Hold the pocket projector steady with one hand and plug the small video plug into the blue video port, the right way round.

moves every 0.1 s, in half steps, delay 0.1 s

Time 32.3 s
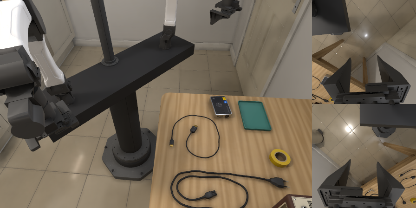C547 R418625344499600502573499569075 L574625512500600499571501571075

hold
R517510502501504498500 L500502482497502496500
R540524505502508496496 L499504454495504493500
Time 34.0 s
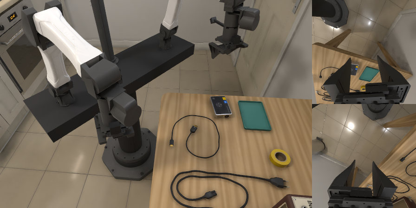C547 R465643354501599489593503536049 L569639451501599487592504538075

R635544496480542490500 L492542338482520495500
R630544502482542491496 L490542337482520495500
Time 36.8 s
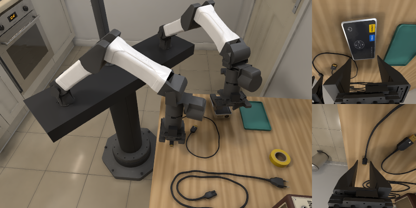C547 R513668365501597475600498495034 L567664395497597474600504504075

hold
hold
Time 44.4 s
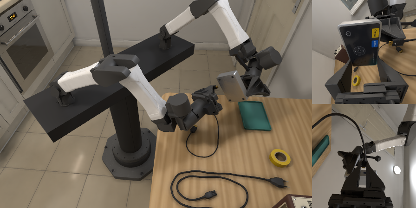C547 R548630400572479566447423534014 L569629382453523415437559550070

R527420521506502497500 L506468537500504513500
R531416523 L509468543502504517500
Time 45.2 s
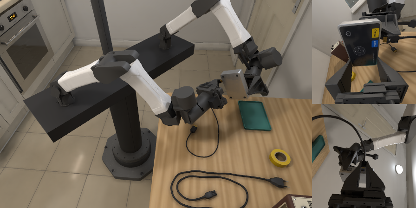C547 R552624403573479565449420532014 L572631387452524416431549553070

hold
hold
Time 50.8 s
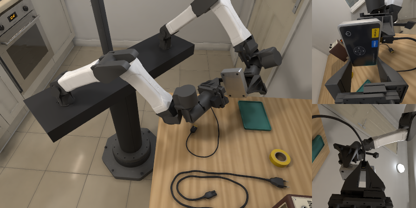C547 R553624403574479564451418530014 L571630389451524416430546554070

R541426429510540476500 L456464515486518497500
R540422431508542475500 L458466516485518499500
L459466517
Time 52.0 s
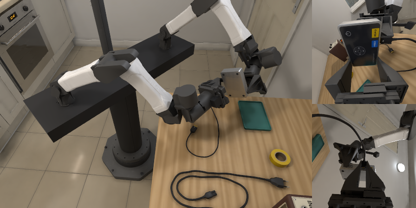C547 R554623401576478562451419532014 L570631389450524417430546555070

R561316293515592440500 L389584528
R557324300513586444500 L394580526499534515500
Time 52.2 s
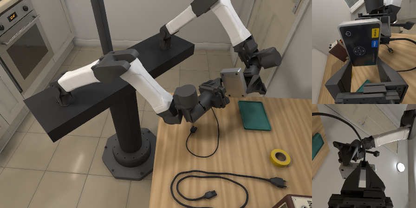C547 R554622400576478561451419532014 L570632389450524417431546556070

R557354322515578454500 L403572522501530516500
R552388344516568465500 L415562517501528516500
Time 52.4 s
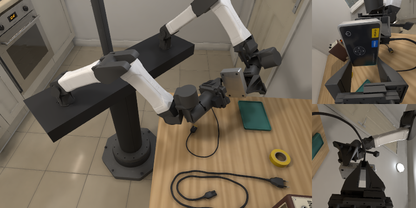C547 R554622400576478561450420533014 L570632389450524417431545556070

R551406359515562472500 L425546510498526512500
R548418369515558476500 L435534504495524509500
R547420371 L437530503
R547420371515558476500
hold
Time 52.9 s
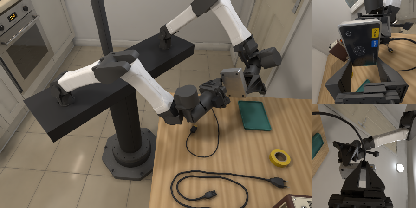C547 R554623400575478562450420532014 L570632389450524417430545556070

hold
R537422398508548475500 L446514504493520505500
R529432427505536478500 L459496501492516503500
R523468456504526488500 L473480500489512499500
R517508484504514500500 L488462496488508496500
R503540511503502511500 L505438496485502490500
R489568535503490520500 L522414496484496483500
R473590556503478529500 L534402495482492482500
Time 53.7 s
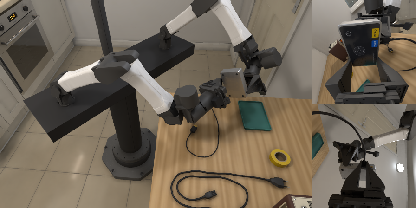C547 R554623401575478563450419531014 L570631389450524417430546555070

R460604569505468534500 L540392496482490482500
L537390494481492484500
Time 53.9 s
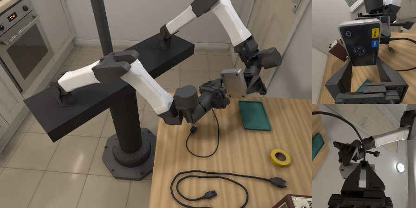C547 R554624402574478563450419531014 L571631389451525416430546554070

R468590553503474529500 L531396496482494486500
R485564533503486520500 L516418499484498487500
R502540513505496512500 L504440505488502489500
R507532508504500509500 L500444504
R509530509
R509530509 L502444505487502491500
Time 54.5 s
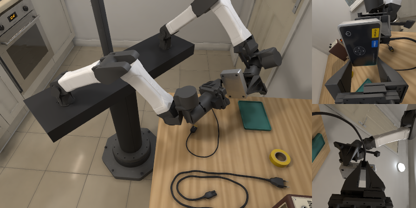C547 R554625403574479563451418530014 L572631389452525416430547554070

hold
hold
R508532511504498509510
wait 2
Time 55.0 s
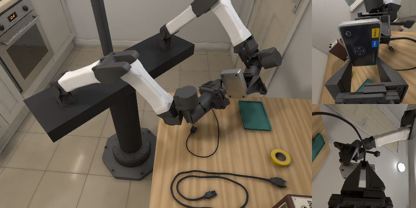C547 R554624402575478563451418531021 L572631389452526416430547554070

hold
R502522505
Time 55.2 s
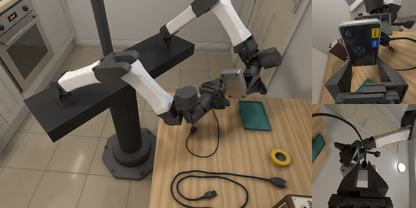C547 R554625403575479563451418530024 L572631389452526416430547554070

R478500491500498500500
R445478476497498494510 L501442503488502489500
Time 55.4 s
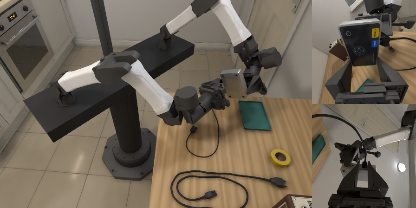C547 R554625403575479563451418530024 L572631389452526416430547554070

R402480467490500493500 L497438496486502479500
R367476469487500491500 L491434491485504468500
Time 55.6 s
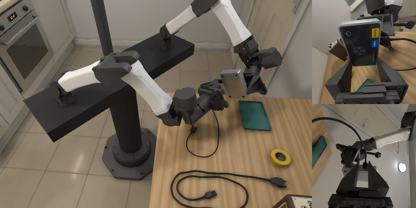C547 R552628402575480563453417530034 L572631389452525416431547554070

R362456475482500486500 L489436490487504455500
R378446493481498481500 L491438491489504443500
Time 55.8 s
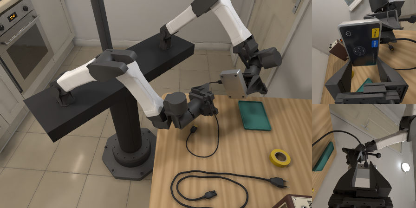C547 R543631399577484562458415530034 L571632389453527416433550554070

R414448509481496481500 L490440493488506433500
L488444494490510429500
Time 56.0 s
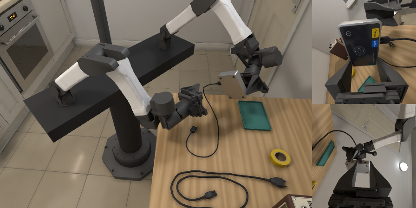C547 R534628397577484561457416533034 L571632388455532416437556554070

R471474512 L487450495490512427500
L488458496492514428500
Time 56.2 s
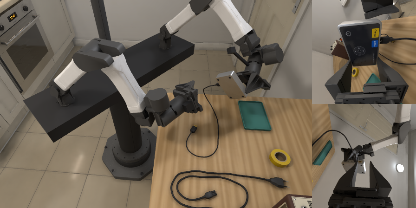C547 R531626398576484562454418535034 L571632388459537417447564555070

L489462499494518429500
L490462502496520430500
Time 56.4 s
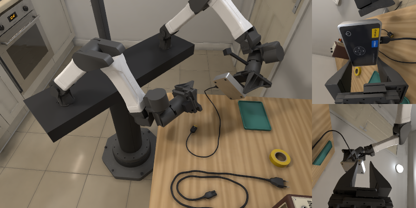C547 R531627399576484563454418535034 L570633388462543418457571557070

L490460502496522430500
L489464503497524433500
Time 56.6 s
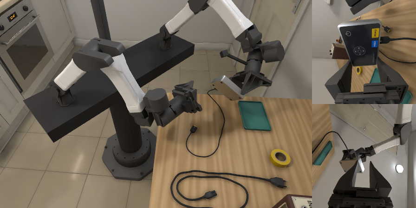C547 R531627399576484563454418535034 L570635388464547419466574558070

L489490503501528437500
L491516504507530443500
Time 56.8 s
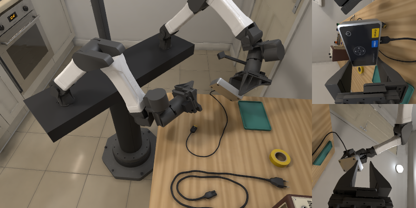C547 R531627399576484563454418535034 L569637389468554422482577561070

L491520504508532446500
L491520504508534446500
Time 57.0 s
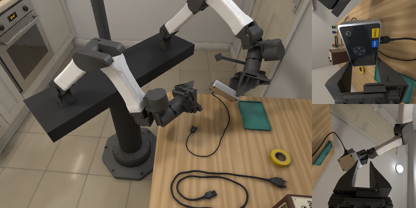C547 R531627399576484563454418535034 L569638389470560425495577563070

L489522503509536448500
L489524503511538449500
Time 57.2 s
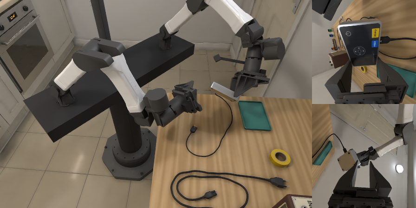C547 R531627399576484563454418535034 L568639389472563428506576564070

L489524503510538451500
L491528504512540452500
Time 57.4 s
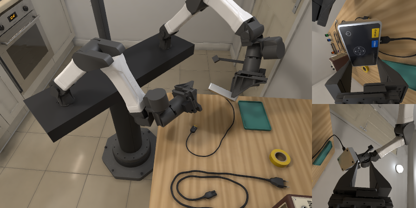C547 R531627399576484563454418535034 L568640390475568431520574565070

L492532507513540453500
L494534508515542454500
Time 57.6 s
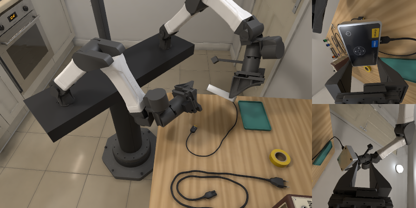C547 R531627399576484563454418535034 L567641390478572435536568563070

L494532508514544456500
L494532508516544456500
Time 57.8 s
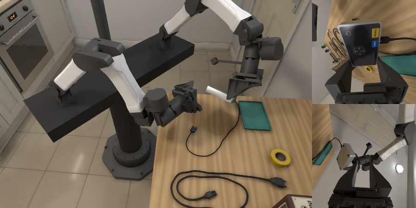C547 R531627399576484563454418535034 L567642390479575437546564562070

L493534510516546456500
L493534510517546459500
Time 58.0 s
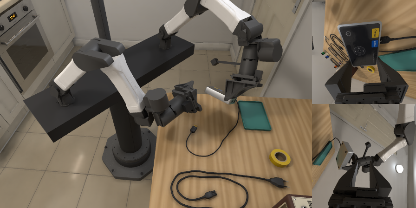C547 R531627399576484563454418535034 L566644390482580442560555558070

L494534512519548460500
L496534512519548460500
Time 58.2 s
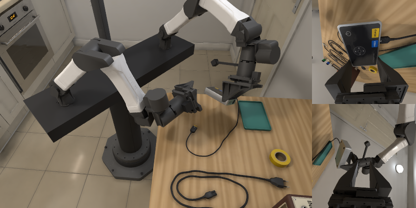C547 R531627399576484563454418535034 L565646391484583447570548553070

L498534512519550460500
L498536512520550461500
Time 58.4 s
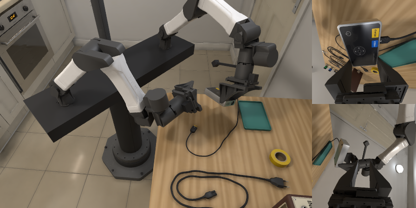C547 R531627399576484563454418535034 L565647391485585450577542548070

L499538511519552463500
L500542509521552464500
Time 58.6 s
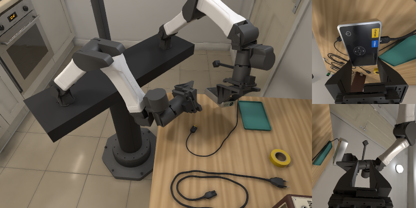C547 R531627399576484563454418535034 L564649392487588454585533541070

L502548510521552464500
L502556510522552466500
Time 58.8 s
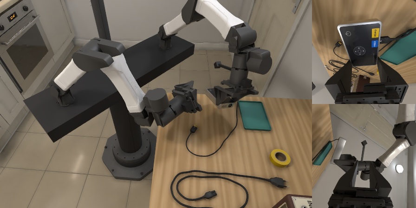C547 R531627399576484563454418535034 L564652392490591460592523531070

L503576511521550468500
L505594512521546473500
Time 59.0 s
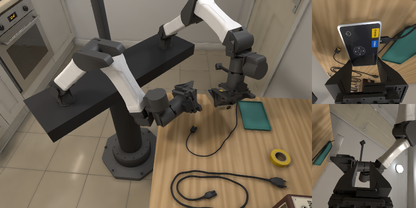C547 R531627399576484563454418535034 L563654392492593464596518524070

L508600511516536477500
L509600509
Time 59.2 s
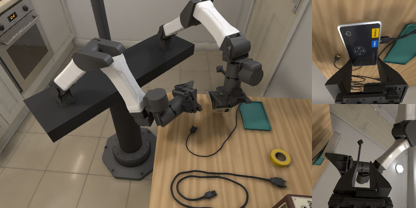C547 R531627399576484563454418535034 L563660393494595469599510512070

L509588509
L508570502
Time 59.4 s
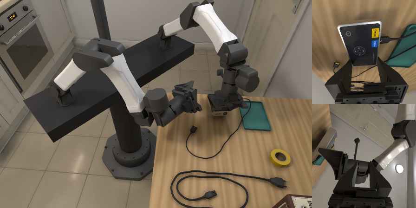C547 R531627399576484563454418535034 L563664394495596472599507508070

L509548496
hold
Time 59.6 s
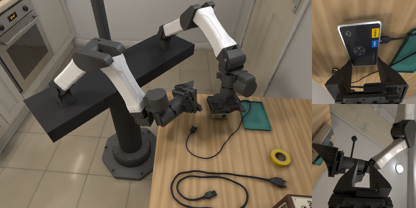C547 R531627399576484563454418535034 L563670395495596474600506506070

hold
hold
